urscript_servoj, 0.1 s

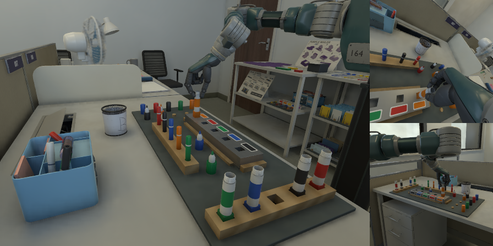R joints 98 65 -109 122 -130 81 -82, 500 -262 125, -1 1 -100, 82 -57 -2, 10, tips 15 37 125, 22 63 125, 4 62 124, -10 40 66, -22 39 59. Torso joints 622. Base. Camera 840 393 304, -38 -85 -36, -92 40 3
servoj([1.7171, 1.1397, -1.9053, 2.1380, -2.2684, 1.4211, -1.4273])
rq_move(227)
set_thumb([0.015, 0.037, 0.125])
set_index([0.022, 0.063, 0.125])
set_middle([0.004, 0.062, 0.124])
set_ring([-0.010, 0.040, 0.066])
set_little([-0.022, 0.039, 0.059])
set_torso([0.622])
set_base([0.000, 0.000, 0.0000])

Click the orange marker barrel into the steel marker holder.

servoj([1.6980, 1.1351, -1.9126, 2.1319, -2.2890, 1.4076, -1.4139])
rq_move(255)
set_thumb([0.015, 0.055, 0.119])
set_index([0.021, 0.056, 0.123])
set_middle([0.004, 0.054, 0.120])
set_little([-0.021, 0.039, 0.060])
set_base([0.000, 0.000, 0.0001])
